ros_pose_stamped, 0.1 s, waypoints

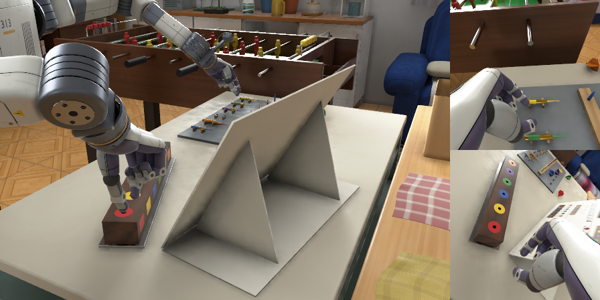R 479 -422 134, 0 0 -100, 25 97 0, 10, tips 15 29 124, 15 64 125, 6 43 74, -10 40 66, -22 39 60. L 619 454 56, 52 -9 -85, -14 -99 2, 11, tips 15 -29 124, 15 -65 126, 6 -43 74, -9 -40 66, -21 -39 59. Base. Camera 651 -969 448, -5 92 -40, 100 5 0
right_pose: {position: {x: 0.4793, y: -0.4217, z: 0.1343}, orientation: {x: 0.125, y: 0.992, z: 0.002, w: 0.002}}
right_gripper: {position: 0.0096}
right_thumb: {thumb_x: 0.0152, thumb_y: 0.0294, thumb_z: 0.1242}
right_index: {index_x: 0.0154, index_y: 0.0645, index_z: 0.1254}
right_middle: {middle_x: 0.0061, middle_y: 0.0434, middle_z: 0.0741}
right_ring: {ring_x: -0.0100, ring_y: 0.0405, ring_z: 0.0662}
right_little: {little_x: -0.0215, little_y: 0.0388, little_z: 0.0599}
left_pose: {position: {x: 0.6187, y: 0.4541, z: 0.0558}, orientation: {x: 0.959, y: -0.067, z: 0.273, w: 0.028}}
left_gripper: {position: 0.0108}
left_thumb: {thumb_x: 0.0147, thumb_y: -0.0286, thumb_z: 0.1240}
left_index: {index_x: 0.0148, index_y: -0.0654, index_z: 0.1260}
left_middle: {middle_x: 0.0064, middle_y: -0.0435, middle_z: 0.0740}
left_ring: {ring_x: -0.0095, ring_y: -0.0404, ring_z: 0.0661}
left_little: {little_x: -0.0214, little_y: -0.0392, little_z: 0.0592}
base: {forward: 0.0000, left: 0.0000, turn_left: 0.000}

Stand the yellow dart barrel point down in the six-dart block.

right_pose: {position: {x: 0.4793, y: -0.4214, z: 0.1342}, orientation: {x: 0.125, y: 0.992, z: 0.002, w: 0.002}}
right_gripper: {position: 0.0094}
right_thumb: {thumb_x: 0.0152, thumb_y: 0.0291, thumb_z: 0.1242}
right_index: {index_x: 0.0154, index_y: 0.0644, index_z: 0.1250}
right_middle: {middle_x: 0.0060, middle_y: 0.0434, middle_z: 0.0736}
right_ring: {ring_x: -0.0101, ring_y: 0.0408, ring_z: 0.0658}
right_little: {little_x: -0.0211, little_y: 0.0388, little_z: 0.0602}
left_pose: {position: {x: 0.6232, y: 0.4733, z: 0.0529}, orientation: {x: 0.945, y: -0.143, z: 0.291, w: 0.050}}
left_gripper: {position: 0.0111}
left_thumb: {thumb_x: 0.0146, thumb_y: -0.0279, thumb_z: 0.1242}
left_index: {index_x: 0.0149, index_y: -0.0665, index_z: 0.1261}
left_middle: {middle_x: 0.0063, middle_y: -0.0434, middle_z: 0.0736}
left_ring: {ring_x: -0.0095, ring_y: -0.0405, ring_z: 0.0658}
left_little: {little_x: -0.0211, little_y: -0.0391, little_z: 0.0585}
base: {forward: -0.0001, left: -0.0003, turn_left: 0.000}
